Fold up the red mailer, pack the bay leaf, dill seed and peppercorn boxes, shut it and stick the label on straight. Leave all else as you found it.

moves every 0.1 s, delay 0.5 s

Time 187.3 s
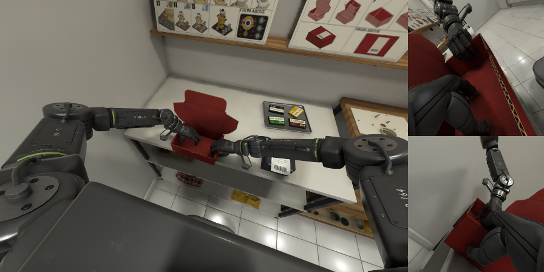C555 R514654330465593508413464534016t512528603i517556606m503557606r490558602l476557592e591573283 L481658349501600500400501507049t514491604i518430605m504430605r490429602l477428592e410576314 E518555

R498504501492501479500t502509498i499491498m500496499l500498500
R499505501493500481500t502509498i499493498m500497499
R500505501495500486500t503508498
Ri500494499
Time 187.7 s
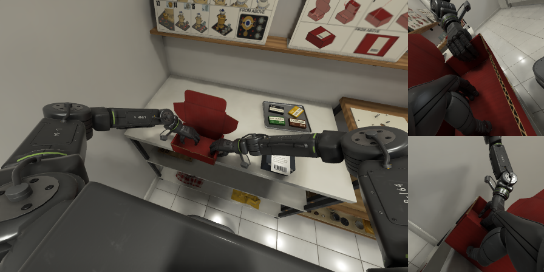C555 R514654330475597504410475535017t513527603i518556605m503556605r490557602l477555592e586566288 L481659349501600500400501507049t514492604i518430605m504430605r490429602l477428592e410577314 E518555

Rm500498500 Lt497496501
Rl500499500
Rr499500500
Rt502508498
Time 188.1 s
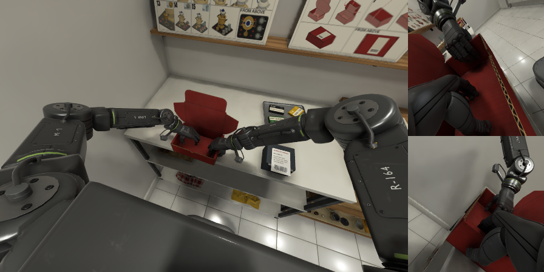C555 R514654330494600497407496537018t512525604i517555605m503556604r490556602l477554592e574554295 L482659349501600500400501507048t514491604i518430605m504430605r490429602l477428592e410577314 E518555

Rt502511497i500492498m500497500 Lt497496500
Rt504522491i500486495m500493498r501498500l500498500
Rt505532484i499480492m500490497r501496499 Lt497497500
R502504499500501500500t505532483
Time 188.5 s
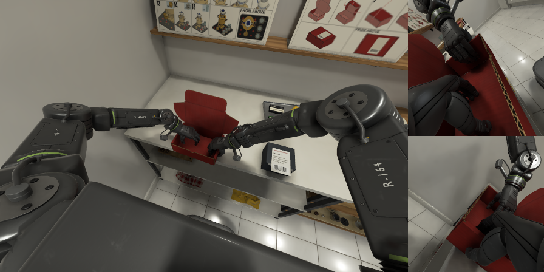C555 R514654330497600496407499537018t513525604i517556606m503556605r489557602l477553592e571552296 L482658349501600500400501507048t513491605i518430605m504430605r490429602l477428592e410577314 E518555

R502503499500501502500i499480493m500489497l501497499
R503503499502501508500
R503503499504500513500
R504502499507500518500t506531484
R503502499508501520500
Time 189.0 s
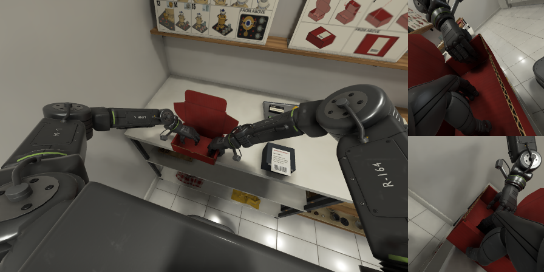C555 R514654330497600496407499537017t513526604i516555605m503556605r490556602l476553592e571552296 L482658349501600500400501507048t513491605i518430605m504430605r490429602l477428592e410577314 E518555

R503501500508501521500m501493497r500497499l500498500
R502500501508501519500
R500499501506501514500t505528485i501485494m501493498r500498500l500499500
Rr500498500l501497499 Lt498495500i500501500
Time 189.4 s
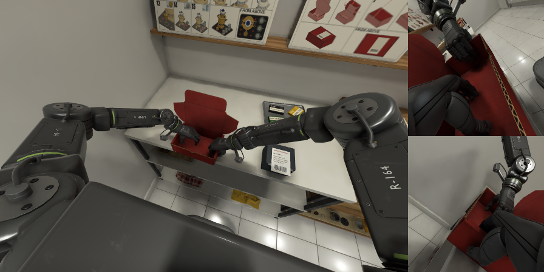C555 R514654330487599499407488536011t512529603i515552604m503553604r490554601l476552592e579558292 L481658349501600500400501507049t513492604i518430605m504430605r490429602l477428592e410577314 E518555

Lt499491500i500504500m500502500
Rm500494497r500498500l501497499 Lt499498500i500501500m499500500
Rl500498500 Lt499498500i500499500
Rt504528485r500498500
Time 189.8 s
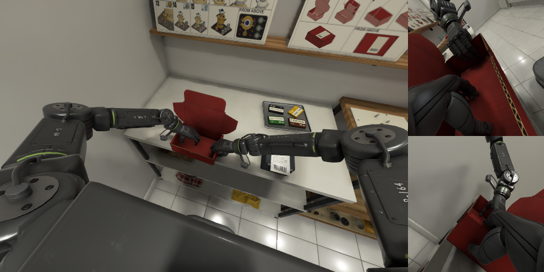C555 R514654330468595507412468534004t513532602i515548604m504549603r490551601l476552592e590571285 L481658349500600500400500507051t513493604i518430605m504430605r490429602l477428592e409576314 E518555

Lt498497501
hold
R498500502500501501500t504526487i502486494m500495497r500498499 Li500497500
R497500502495500499500t504523489i502488495 Lt497496501i500499500
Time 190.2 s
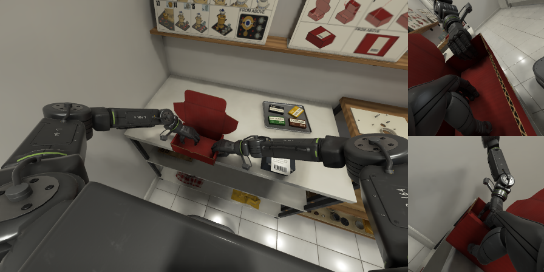C555 R515654330466594508413466534004t513532602i515548604m504548604r490550601l477552591e591572283 L481659349501600500400501507048t514492604i518432605m503431605r490429602l477428592e409577314 E518555

R497501503490498496500t503521491i502489496m500496498
R497503504486498494500t503519492i501490496r500499500 Lt497495501i500501500
R497505504485498493500t503518493i501491497m500497499e471483519
R497508504487498494500i500492497e474493514
R497511503491499496500t502516494e483503507 Lt497494500
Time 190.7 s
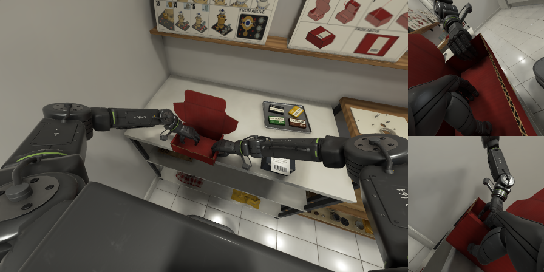C555 R515654330466594508412466534004t513532602i516548604m504548604r489550601l476553592e590572284 L481659349501600500400501507050t514493604i518430605m503430605r490429602l477428592e409577314 E518555

R497513502t501516494m500497498e490510502
R498515501497500501500t500515494r500498500e496516498 Lt497494500
R498515501498500502500t501516494i499490496m500497499r500499500e499519496
R498515501498500504500
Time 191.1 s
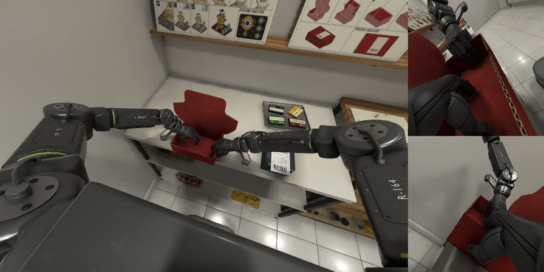C555 R515654330472596495410476536004t514532602i518548605m503549604r489549601l477551592e583566290 L481659349501600500400501507050t513493605i518430605m503430605r490429602l477428592e410577314 E518555

Rr501498499 Lt498494500
hold
Lt498493500
Lt499493500
